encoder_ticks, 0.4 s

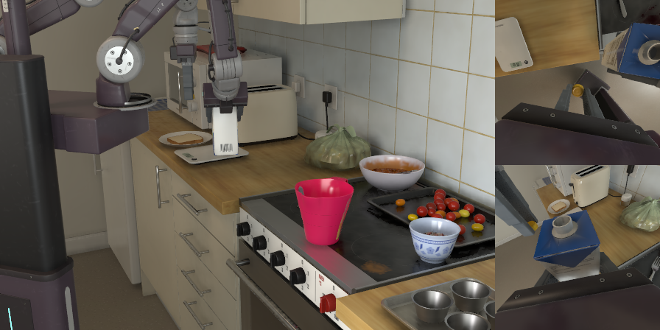R joints 64 33 141 85 50 8, 346 -317 239, 68 35 -65, 45 -89 0, 67. L joints -50 52 53 0 75 163, 379 -199 287, 0 0 -100, -92 -38 0, 26. Torso joints 878. Camera -1232 -1008 636, 89 35 -30, 36 -93 -2
2772,2426,3653,3011,2617,2135,67,1475,2644,2648,2048,2899,3901,26,878

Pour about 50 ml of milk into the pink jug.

2642,2644,3634,3175,2701,1890,57,1477,2647,2657,2048,2888,3899,0,878
